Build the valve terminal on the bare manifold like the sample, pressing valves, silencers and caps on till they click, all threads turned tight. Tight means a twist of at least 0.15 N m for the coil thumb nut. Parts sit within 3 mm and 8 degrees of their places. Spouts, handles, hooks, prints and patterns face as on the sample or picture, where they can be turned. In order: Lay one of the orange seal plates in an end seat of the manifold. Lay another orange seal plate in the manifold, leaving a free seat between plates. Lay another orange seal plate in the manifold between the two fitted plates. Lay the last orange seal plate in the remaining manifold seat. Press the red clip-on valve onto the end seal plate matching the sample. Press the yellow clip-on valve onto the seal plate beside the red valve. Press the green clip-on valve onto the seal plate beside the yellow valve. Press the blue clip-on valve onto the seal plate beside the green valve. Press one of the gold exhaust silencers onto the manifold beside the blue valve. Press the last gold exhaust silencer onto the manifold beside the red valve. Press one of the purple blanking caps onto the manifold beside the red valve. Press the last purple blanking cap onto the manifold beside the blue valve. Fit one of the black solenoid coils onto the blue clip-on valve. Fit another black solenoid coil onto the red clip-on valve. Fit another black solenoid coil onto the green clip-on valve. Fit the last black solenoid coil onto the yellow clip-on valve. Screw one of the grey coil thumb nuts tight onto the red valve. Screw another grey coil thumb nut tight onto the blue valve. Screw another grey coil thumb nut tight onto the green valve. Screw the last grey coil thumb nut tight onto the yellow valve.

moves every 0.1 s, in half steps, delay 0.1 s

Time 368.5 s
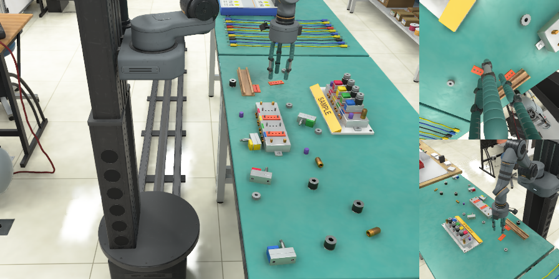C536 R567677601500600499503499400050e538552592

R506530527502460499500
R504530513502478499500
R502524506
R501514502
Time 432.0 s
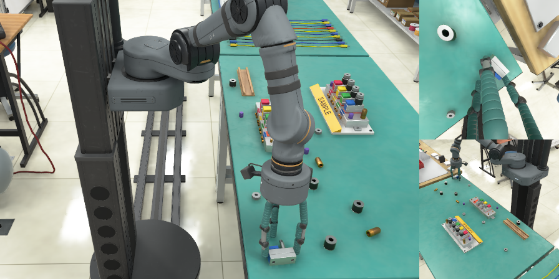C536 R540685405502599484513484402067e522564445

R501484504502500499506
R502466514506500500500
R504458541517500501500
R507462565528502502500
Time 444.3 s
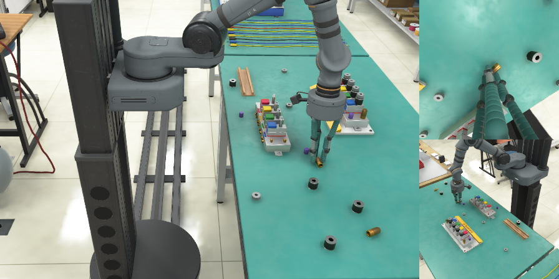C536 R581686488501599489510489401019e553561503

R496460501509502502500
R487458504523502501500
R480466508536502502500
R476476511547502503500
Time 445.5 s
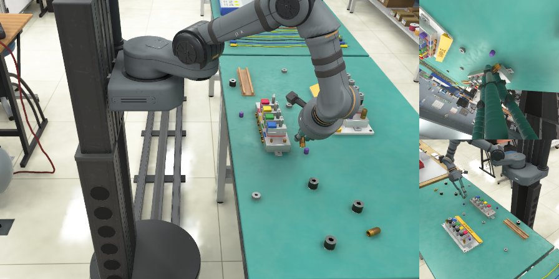C536 R569672495497573568505568427019e544567465

R474488512551502503500
R476488511551502503500
R476490511549502504500
R478492509543502504500
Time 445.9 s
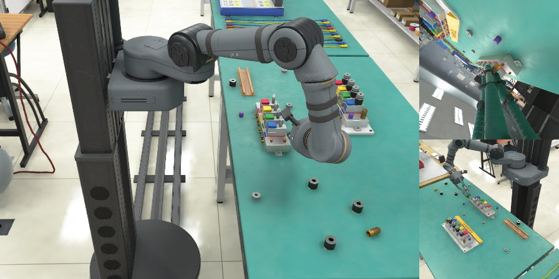C536 R564669497497542591502591458019e544584450

R482494510539502503500
R485498507530500503500
R487504506524500503500
R493512504515500502500
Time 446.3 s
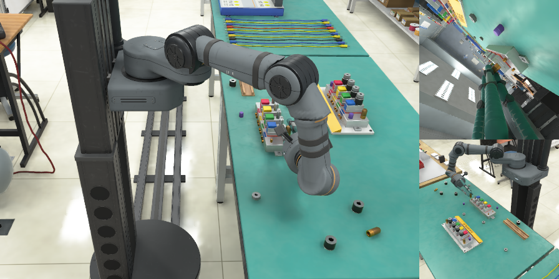C536 R560669498497517598500599483019e543601444

R497516503508500500500
R498510501
hold
hold
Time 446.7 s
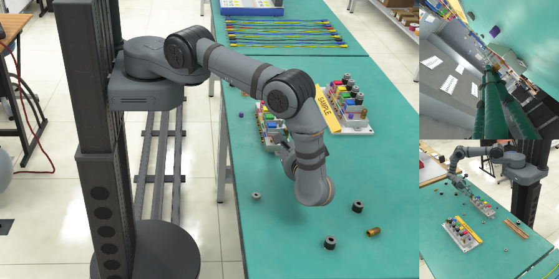C536 R559671499497511599500599489019e543609443

hold
hold
R500502500502500501500
R502504501
R502506501502500501500
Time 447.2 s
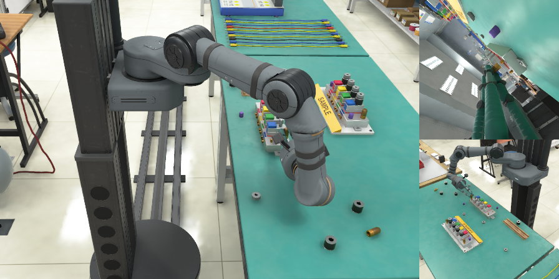C536 R559671499497511599499599489019e543610443

R502508499
R500510500
R498512501
R500512500
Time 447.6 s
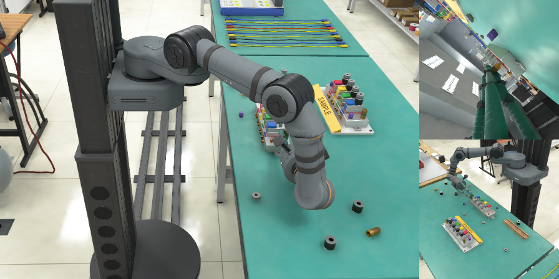C536 R559673499496510599499600490019e543613443

R500512500
R500512500
R500512500
R500514500
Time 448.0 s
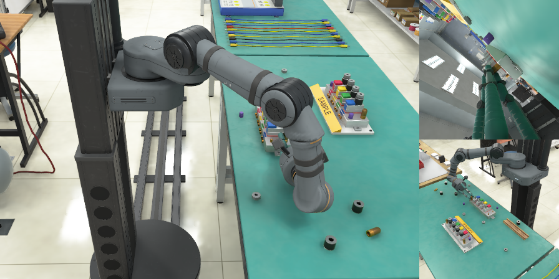C536 R559675499497509600498600491019e543615443

hold
hold
hold
R501504502
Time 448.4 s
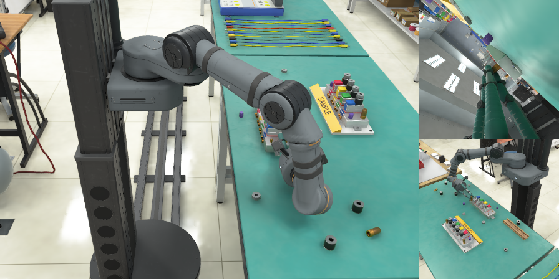C536 R559675499497508600498600492019e542616443

R501500502
R500498500498500501500
hold
hold
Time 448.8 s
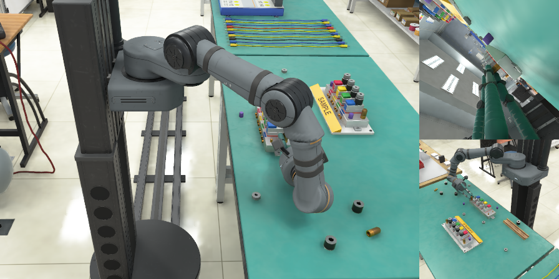C536 R559675499497509599499600490019e543615443

R500498500501500502510
R500500500
R500502500498500501500
hold
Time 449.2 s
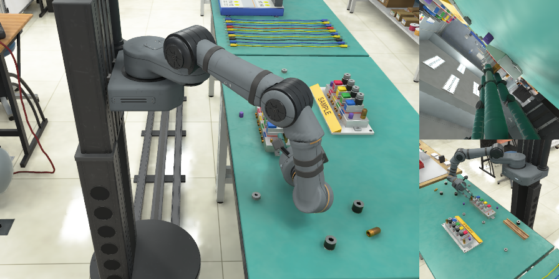C536 R559675499497509600498600491027e543615443

hold
hold
hold
R503482495498500501519
R507466488493500498500
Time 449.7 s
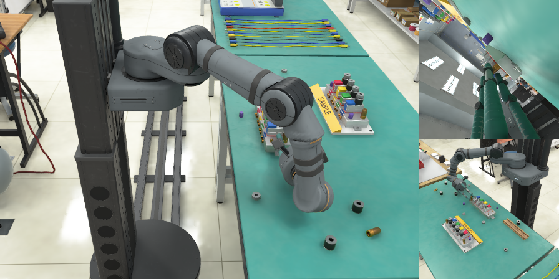C536 R559675499497510599498599490029e543614443

R515468468484500494500
R526480448472498492500
R534494431463496488500
R540502423459496487500
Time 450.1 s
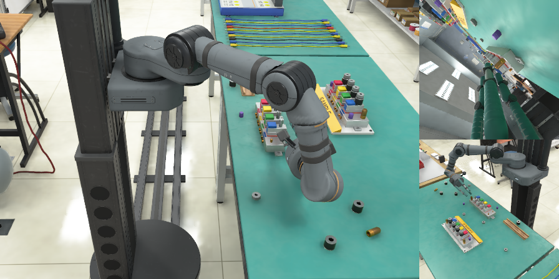C536 R563669492497522597501597478033e542603442

R541506423459496487500
R541508421459494487500
R541510421457494488500
R541512421457494488500
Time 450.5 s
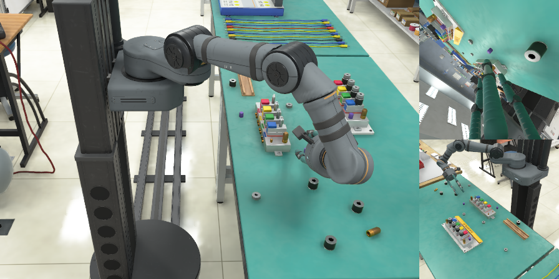C536 R571670475497551586511585449048e541593443

R541512421457492488500
R540512419457490488500
R542514418455490490500
R543514420456490492500
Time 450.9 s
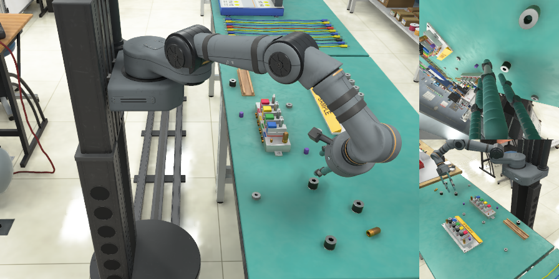C536 R580672458498576565522564426048e542589445

R541514421456490492500
R540516419456490492500
R541514421458488494500
R538514426461488495500
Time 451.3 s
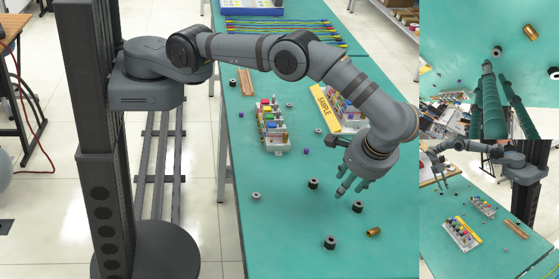C536 R588675440499593537531536412048e545590449

R534516433463490496500
R531516443468492497500
R526516455474492497500
R521518465479494498500
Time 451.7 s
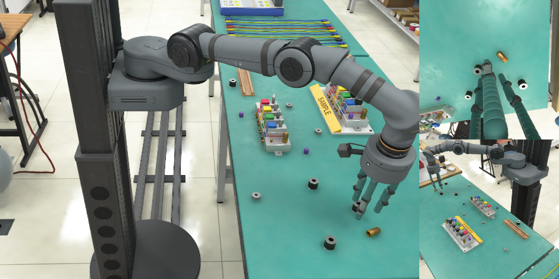C536 R596678426500599512538511408048e549596452

R512520478487496500500
R505520488494498500500
hold
hold
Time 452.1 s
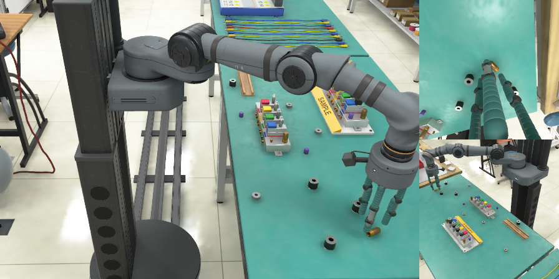C536 R598681420500600501541501409048e551600453

hold
hold
R502512499
R502522499498500501500
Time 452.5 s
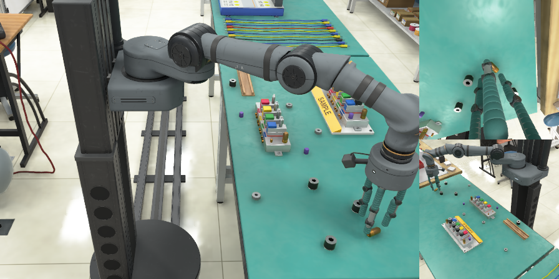C536 R598682420500600501541501409048e551600453

R501526502
R501522502
R500512500
R501504498
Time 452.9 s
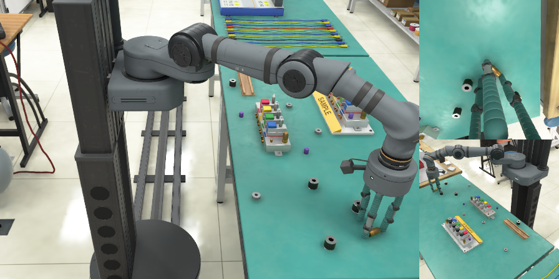C536 R598687421500600500541501409048e551603454

hold
R500500500
R500500500501500502486
hold
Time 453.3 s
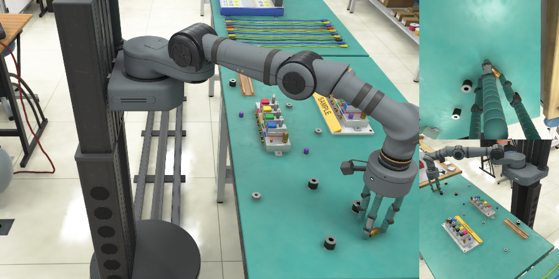C536 R599687420500600500541500409048e551604454

R500500500500500500500
hold
hold
hold
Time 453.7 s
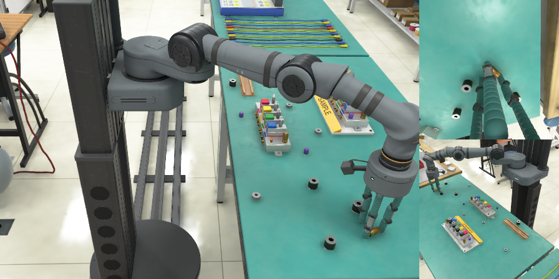C536 R599687420499600500541501409039e551605454

R493488506500500500506
R483474512
R467470522
R455476530
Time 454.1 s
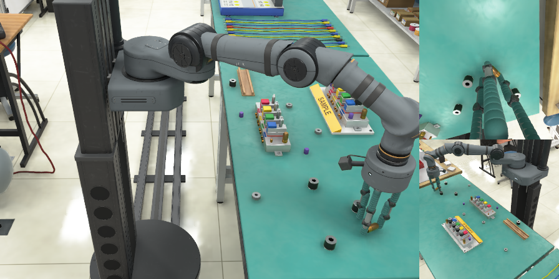C536 R596684422500600500541500409039e551596454

R446482535
R432482544
R419484551
R421490551
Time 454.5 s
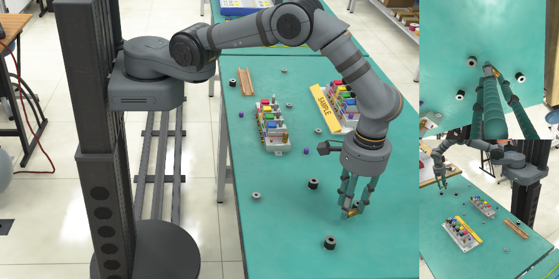C536 R584679430501600500541499409039e545574458

R434502543
R455520530
R474534518
R488532508
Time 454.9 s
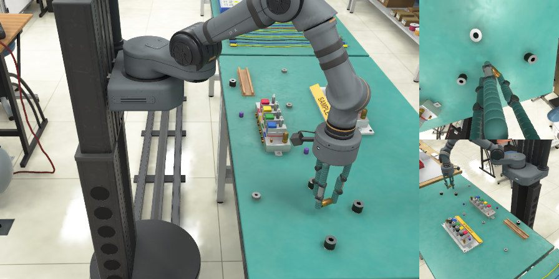C536 R572681438500600500541500409039e539563462

R497524503
R498512501
hold
hold
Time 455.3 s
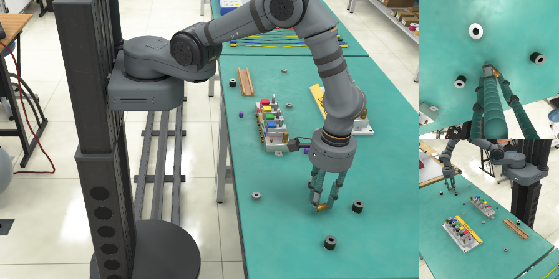C536 R571685438499600501541501409039e541566461

hold
R502502499
R502506499499500498500
R499508498
R499508498
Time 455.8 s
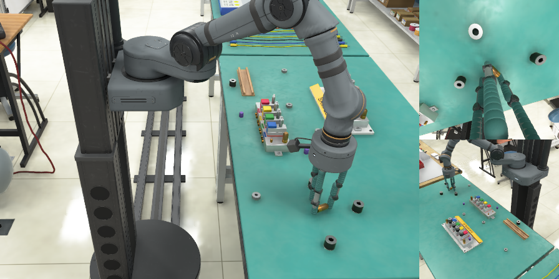C536 R571686438500600500541500409039e541566461

R500506500
hold
hold
hold
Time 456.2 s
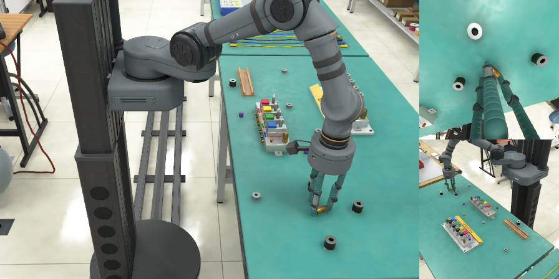C536 R571687438500600500541500409039e541567460

R500500500500502500510
hold
hold
hold
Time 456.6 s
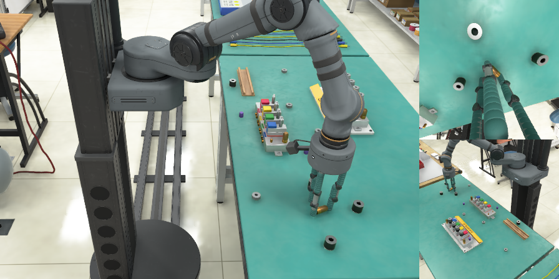C536 R571687438500600500540500408043e541567460

hold
hold
hold
hold
R499490498
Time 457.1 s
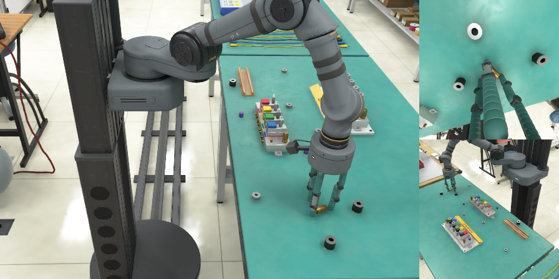C536 R571687438500600500540500408049e541567460

R500480500
R500476500
R500478500
R500488500
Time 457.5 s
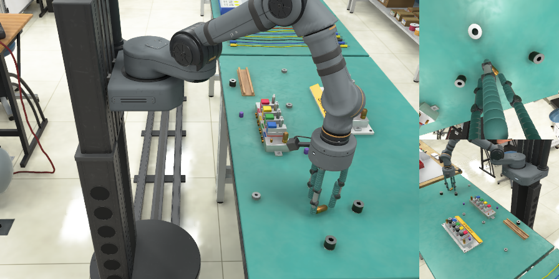C536 R571684438500600500540500408049e540565461

hold
hold
hold
R502490499500510500479
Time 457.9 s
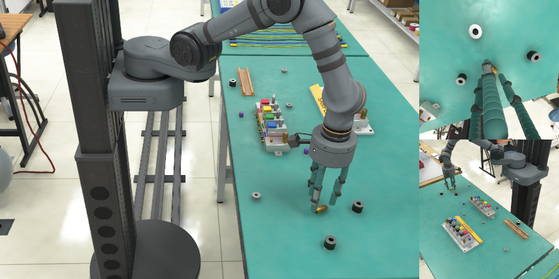C536 R571682438500600500540500408049e540564461

R504482501499522502500
R506482500499540502500
R506490500499558502500
R508496498497570503500
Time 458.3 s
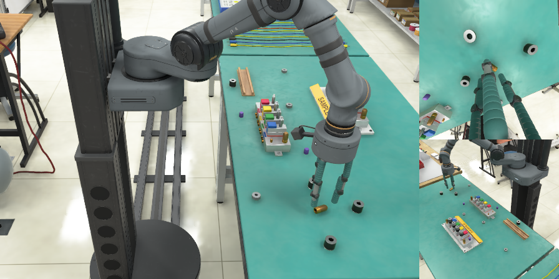C536 R572679438499600500519500402049e540563463

R509500495495578506500
R510500499495580504500
R510500499493580504500
R508502498493578504500
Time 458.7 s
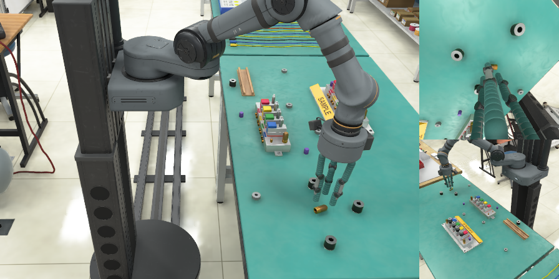C536 R574679438495600498462496408028e542565465

R510504497492574502500
R508506498492564500500
R506506498494556500500
R506510498496546501500
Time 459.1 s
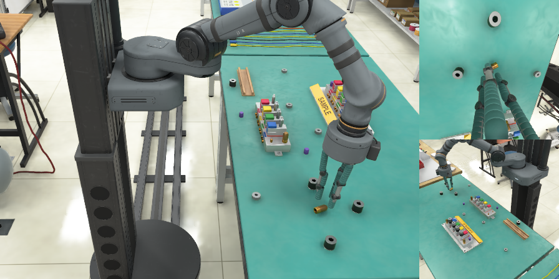C536 R576680437492600496421491439028e545568467

R506514498496534501500
R504516499496520501500
R500516500498510501500
R500510500
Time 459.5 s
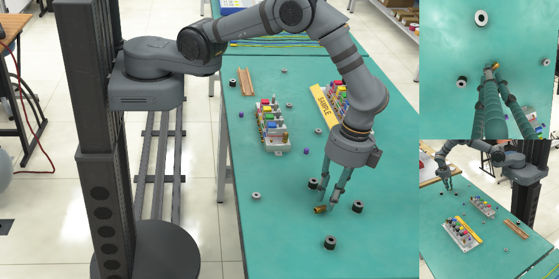C536 R576683437490599496410489458028e547571467

hold
hold
R499508502499500498500
R499514502499502498500
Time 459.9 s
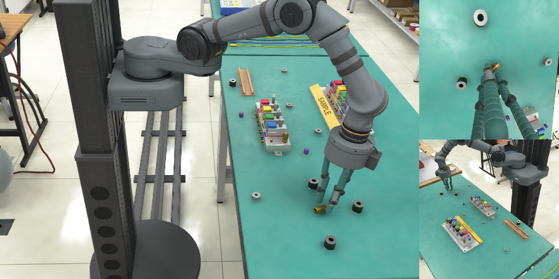C536 R576684437490599496409489459028e548572467

R498514501
R500512500
R500508500
hold
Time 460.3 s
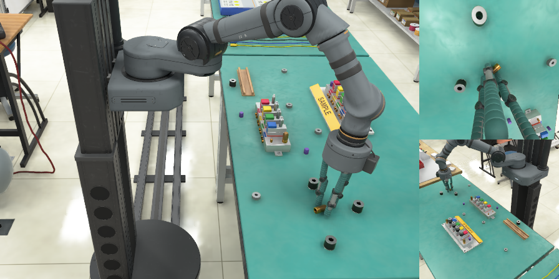C536 R576687437490599496409490460028e548573467

hold
R500502500500502500487
hold
R500500500
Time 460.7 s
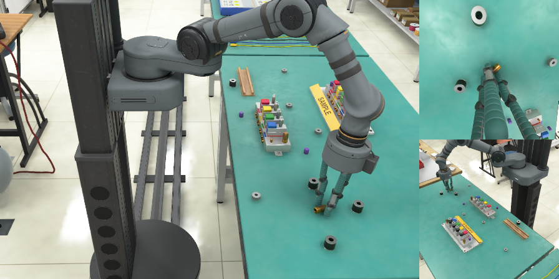C536 R576687437491599496409490461027e548573467

hold
hold
hold
hold
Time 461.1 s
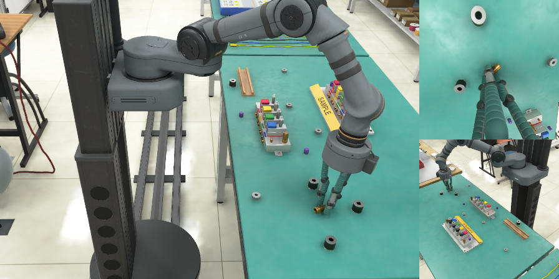C536 R576687437491599496409490461019e548573467

R500500500500500500506
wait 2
R500482506498494501500
R498464515496484501500
R495458533492464500500
R490462551488444502500
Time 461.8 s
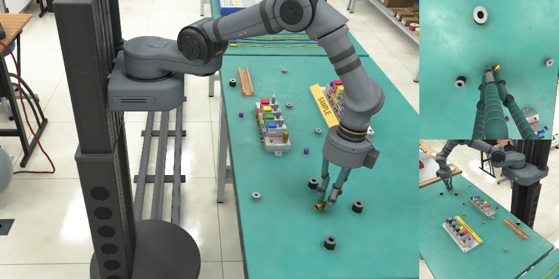C536 R576683439491599494411489456019e547570469

R489466566483428505500
R488472572480422508500
R489476574478420511500
R487476575477420515500
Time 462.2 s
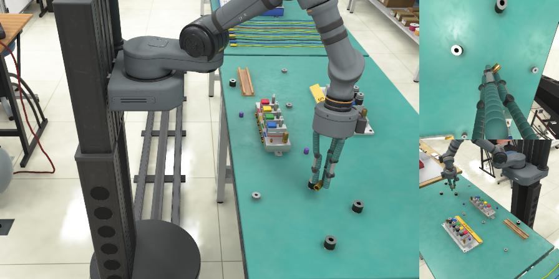C536 R574676452496598478443480420019e544557486

R487478575477420520500
R487480575473422523500
R489480574473424527500e499486588
R489480574471426530500e503492585
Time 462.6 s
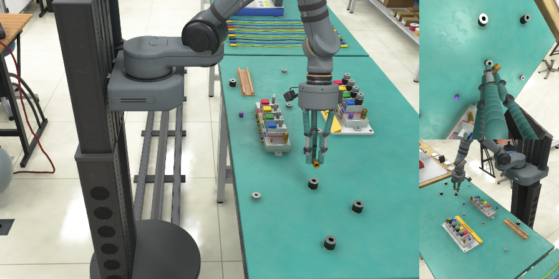C536 R571671468503592461501461408019e542551506

R488482572470428532500
R488484572469428536500
R489482574468430539500
R487482575467434541500
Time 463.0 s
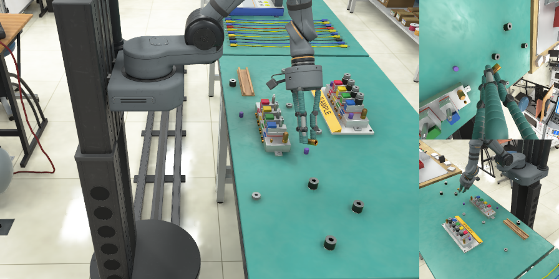C536 R569666484508583445558451435019e542550525

R487482575465438544500
R487484575466440546500
R490484576464440548500
R487484575462444553500
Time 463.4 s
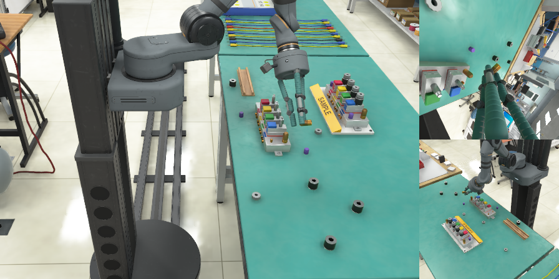C536 R566662500514570430592465484019e541553547

R487484575460448556500
R488486577460450556500
R488486577459452558500
R488486577458456563500
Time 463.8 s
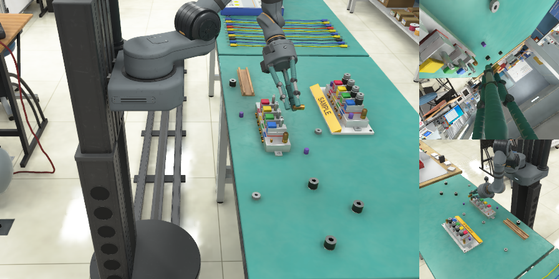C536 R563659517519555419596507527019e537561569

R488488577459460565500
R489490574457462565500
R489494574455466566500
R488496577455468566500
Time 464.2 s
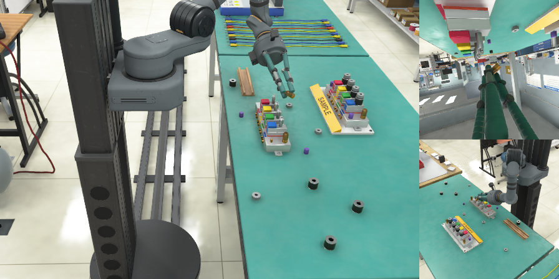C536 R561656533523538410569559543019e531571588

R489502574456474568500
R488510571457478565500
R491526561461484558500
R494540550468488547500
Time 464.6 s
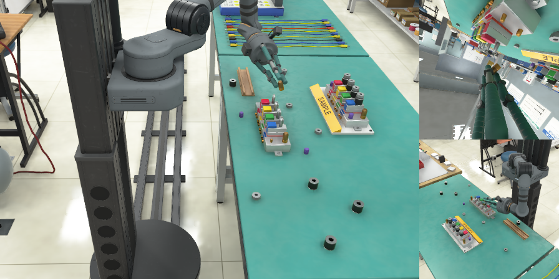C536 R558657550526520406522594526019e525587602

R497552530480492531500
R500554513490496516500
R501546502
R502534499501498502500
